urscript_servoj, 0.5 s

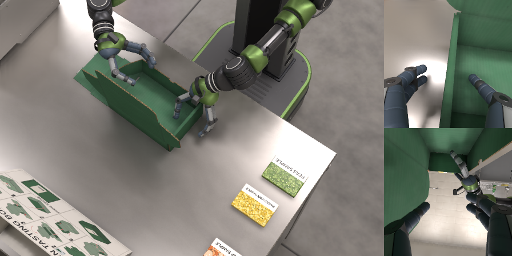R joints 7 3 87 84 -53 167, 568 -55 174, 7 97 -24, -98 3 -17, 70, tips 0 -44 145, 12 42 147, -12 43 147. L joints -6 -6 95 46 -54 65, 566 115 30, 65 0 -76, 1 -100 0, 79, tips 0 49 146, 12 -48 146, -12 -48 146. Torso joints 780. Base. Camera 1179 577 1752, -32 -24 -92, -58 81 -1
servoj([0.1187, 0.0590, 1.5262, 1.4677, -0.9317, 2.9173]) # right
rq_move(114) # right
set_thumb([0.000, -0.044, 0.145]) # right
set_index([0.012, 0.042, 0.147]) # right
set_middle([-0.012, 0.043, 0.147]) # right
servoj([-0.1068, -0.1070, 1.6539, 0.8013, -0.9451, 1.1312]) # left
rq_move(95) # left
set_thumb([0.000, 0.049, 0.146]) # left
set_index([0.012, -0.048, 0.146]) # left
set_middle([-0.012, -0.048, 0.146]) # left
set_torso([0.780])
set_base([0.000, 0.000, 0.0000])

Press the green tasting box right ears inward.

servoj([0.2394, 0.0682, 1.5318, 1.5165, -1.0542, 2.8177]) # right
rq_move(112) # right
set_thumb([0.000, -0.045, 0.145]) # right
set_index([0.012, 0.043, 0.147]) # right
servoj([-0.1043, -0.1406, 1.8598, 0.7620, -1.1877, 0.9906]) # left
rq_move(93) # left
set_thumb([0.000, 0.049, 0.145]) # left
set_base([0.000, 0.000, -0.0002])
